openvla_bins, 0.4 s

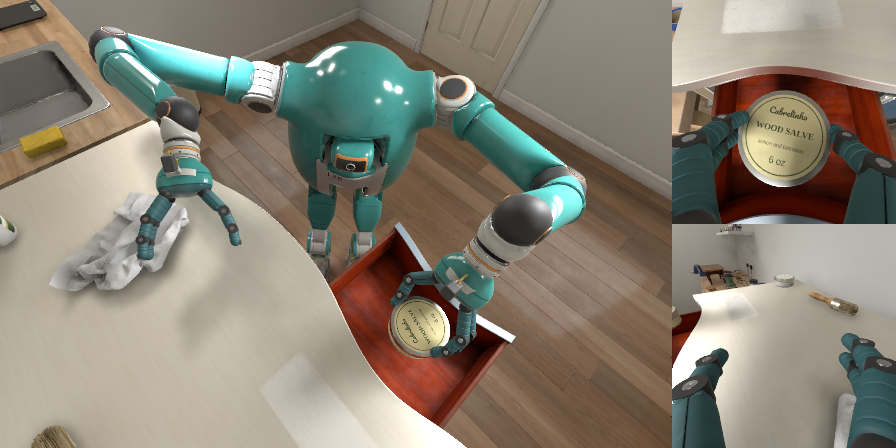R -244 33 551, 18 97 -18, -97 14 -21, 125, tips 0 -72 146, 12 71 147, -12 71 146. L 143 171 556, -47 75 46, -62 -65 44, 89, tips 0 56 145, 12 -46 147, -12 -55 146. Camera 1695, 4 -53 -85

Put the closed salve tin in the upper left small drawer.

128 128 128 128 128 128 253 128 128 128 128 128 128 128 128 128 127 162 182 128 128 128 150 128 128 128 128 128 128 128 128 128
